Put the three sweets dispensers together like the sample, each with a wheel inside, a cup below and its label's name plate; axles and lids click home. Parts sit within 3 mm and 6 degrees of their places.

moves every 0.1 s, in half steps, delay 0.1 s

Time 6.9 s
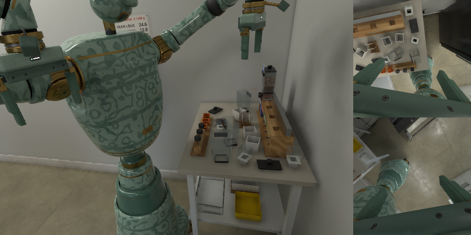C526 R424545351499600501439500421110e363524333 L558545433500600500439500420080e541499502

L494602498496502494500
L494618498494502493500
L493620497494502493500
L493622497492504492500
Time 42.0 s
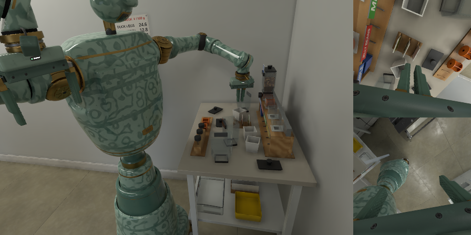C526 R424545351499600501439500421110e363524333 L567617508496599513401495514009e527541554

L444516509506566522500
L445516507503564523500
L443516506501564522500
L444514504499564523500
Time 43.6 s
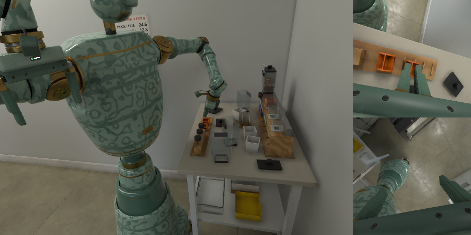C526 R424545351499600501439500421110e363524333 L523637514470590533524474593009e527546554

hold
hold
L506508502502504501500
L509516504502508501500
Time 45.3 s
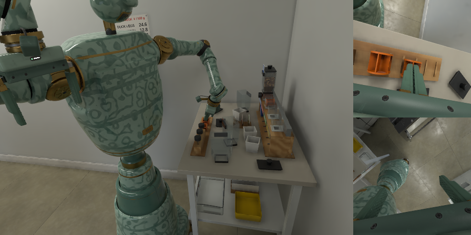C526 R424545351499600501439500421110e363524333 L524644516471589534528474592001e528550552

L500496500
L500476500
L503452499
L508430492501492494500
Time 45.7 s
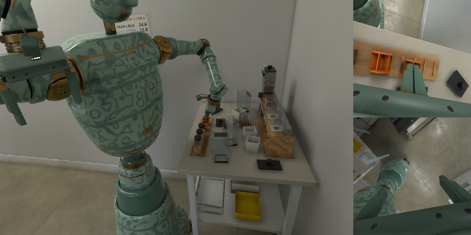C526 R424545351499600501439500421110e363524333 L524639516471589534528474592001e527547554

L517420486503480488500
L534430471506466481500
L547448457507454475500
L551462452505448472500
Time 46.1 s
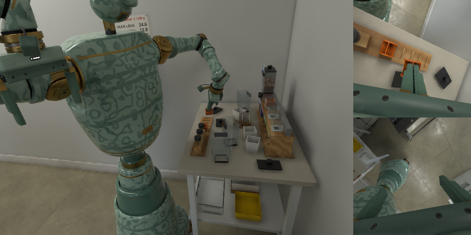C526 R424545351499600501439500421110e363524333 L531625510476592531501469595001e526542555

L550470454504446469500
L549474456504444471500
L549474456502442470500
L549476458499440471500
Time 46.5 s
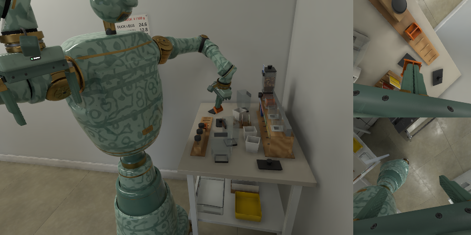C526 R424545351499600501439500421110e363524333 L542619500486596525456471585001e529544552

L546478459499440471500
L545478461497438472500
L543478462494440473500
L543480462493438475500
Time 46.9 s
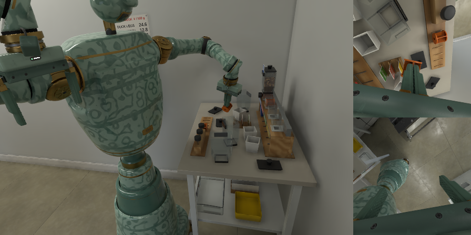C526 R424545351499600501439500421110e363524333 L552614491496598518418486556001e532546548

L543480462491438475500
L543480460491438476500
L543478460488436477500
L541480459485438478500
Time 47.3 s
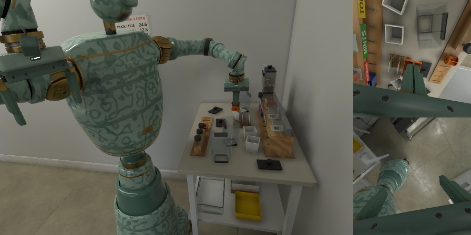C526 R424545351499600501439500421110e363524333 L562610483506599512401505512001e535548544

L541480459484438480500
L541480459484438482500e517498477
L542480457481438483500
L541480455478440484500
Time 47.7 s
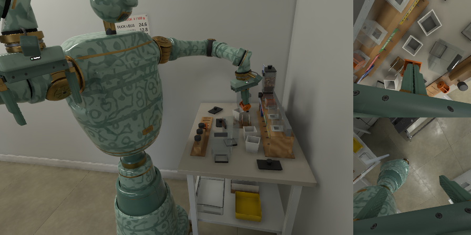C526 R424545351499600501439500421110e363524333 L571605473516599505408517465001e539548539

L541482455478440484500
L546480454478440486500
L546478452475442487500
L548480449474444489500
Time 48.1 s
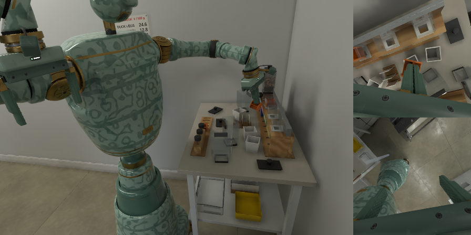C526 R424545351499600501439500421110e363524333 L581601463526597498435516426001e542549532

L551482446474444489500
L552490444475450492500
L552500444477456492500
L540516458483470495500
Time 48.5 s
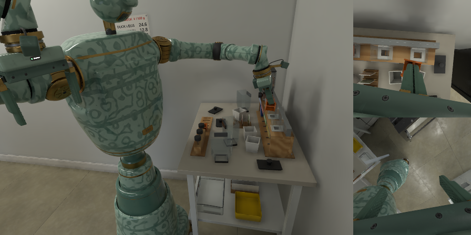C526 R424545351499600501439500421110e363524333 L592599451534594492469503405001e546552522

L523526477491484496500
L510520491
hold
hold
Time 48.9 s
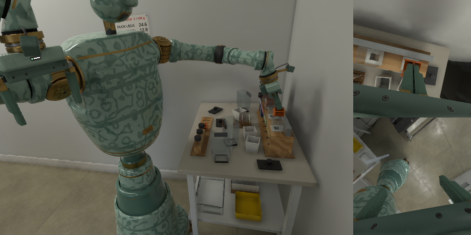C526 R424545351499600501439500421110e363524333 L596603448536593491476500403001e547554518

hold
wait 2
L500504500
L501508498
L501510498
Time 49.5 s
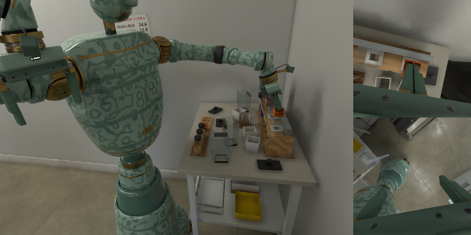C526 R424545351499600501439500421110e363524333 L596604447536593491476500403001e547555518

L501510498
L500510500
L499510502
L499510502
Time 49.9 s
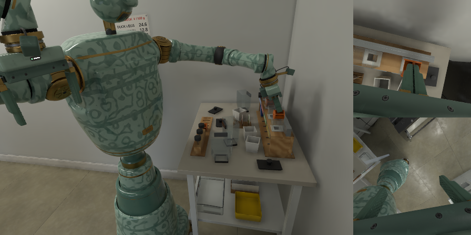C526 R424545351499600501439500421110e363524333 L596607447536593491475500403001e547556518

L500510500
L498512499
L498512499
L500510500
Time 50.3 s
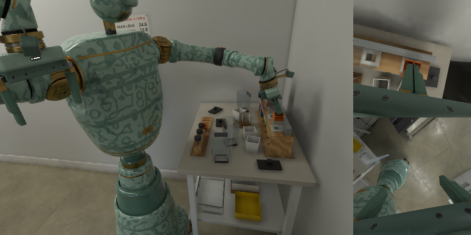C526 R424545351499600501439500421110e363524333 L596609447536593491476500403001e546557518

L500510500
L497510501
L497510501
L500510500
